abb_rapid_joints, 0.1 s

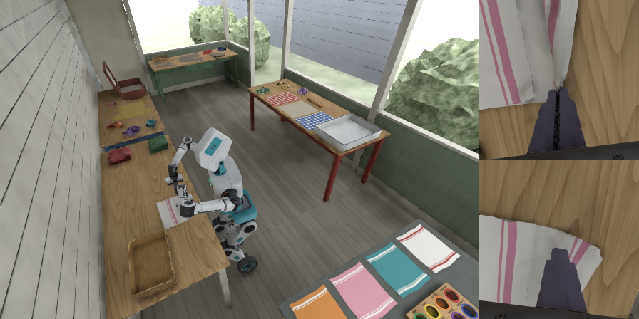R joints 107 57 -108 118 -86 79 -40, 417 -233 66, 8 4 -100, -98 -17 -8, 0. L joints 114 12 -110 110 103 -69 12, 376 5 66, 9 -1 -100, -98 -17 -8, 3. Torso joints 285. Base. Camera 264 1223 1506, -21 -74 -64, -95 31 -5
T_ROB_R: MoveAbsJ [107.3,56.7,-107.7,118.4,-86.0,78.8,-39.7], vmax, fine, tool0;
T_ROB_R: g_MoveTo 0.0;
T_ROB_L: MoveAbsJ [113.5,12.4,-110.5,109.8,102.5,-68.7,11.7], vmax, fine, tool0;
T_ROB_L: g_MoveTo 2.8;
Set_torso [284.6];
Set_base [0.0,0.0,0.0];

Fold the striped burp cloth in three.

T_ROB_R: MoveAbsJ [107.3,57.4,-107.7,119.4,-86.3,78.8,-39.4], vmax, fine, tool0;
T_ROB_R: g_MoveTo 15.0;
T_ROB_L: MoveAbsJ [113.4,12.1,-110.5,110.3,102.2,-68.5,12.5], vmax, fine, tool0;
T_ROB_L: g_MoveTo 5.7;
Set_base [-0.1,0.0,0.0];
